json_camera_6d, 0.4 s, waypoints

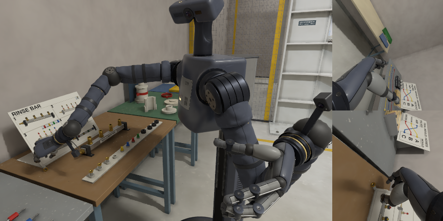R -549 218 959, -43 53 73, -74 24 -62, 20, tips 15 22 124, 15 72 126, 6 43 74, -10 40 66, -21 39 60. L 99 98 355, -100 -4 4, 6 -63 78, 96, tips 15 12 123, 21 -106 124, 4 -106 125, -13 -107 122, -28 -104 102. Base. Camera 575, -3 -94 -33
{"right": {"position": [-0.549, 0.218, 0.959], "rotation": [0.509, 0.809, -0.293, -0.744, 0.243, -0.623], "gripper": 0.020, "thumb": [0.015, 0.022, 0.124], "index": [0.015, 0.072, 0.126], "middle": [0.006, 0.043, 0.074], "ring": [-0.010, 0.040, 0.066], "little": [-0.021, 0.039, 0.060]}, "left": {"position": [0.099, 0.098, 0.355], "rotation": [0.001, -0.778, -0.628, 0.055, -0.627, 0.777], "gripper": 0.096, "thumb": [0.015, 0.012, 0.123], "index": [0.021, -0.106, 0.124], "middle": [0.004, -0.106, 0.125], "ring": [-0.013, -0.107, 0.122], "little": [-0.028, -0.104, 0.102]}, "base": [0.000, 0.000, 0.000]}

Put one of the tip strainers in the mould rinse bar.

{"right": {"position": [-0.554, 0.240, 0.960], "rotation": [0.508, 0.810, -0.294, -0.743, 0.240, -0.625], "gripper": 0.021, "thumb": [0.015, 0.022, 0.124], "index": [0.015, 0.072, 0.126], "middle": [0.006, 0.044, 0.073], "ring": [-0.010, 0.040, 0.066], "little": [-0.021, 0.039, 0.060]}, "left": {"position": [0.099, 0.099, 0.355], "rotation": [0.001, -0.779, -0.627, 0.056, -0.626, 0.778], "gripper": 0.096, "thumb": [0.015, 0.012, 0.123], "index": [0.021, -0.106, 0.124], "middle": [0.004, -0.106, 0.125], "ring": [-0.013, -0.107, 0.122], "little": [-0.028, -0.104, 0.102]}, "base": [0.000, 0.000, 0.000]}
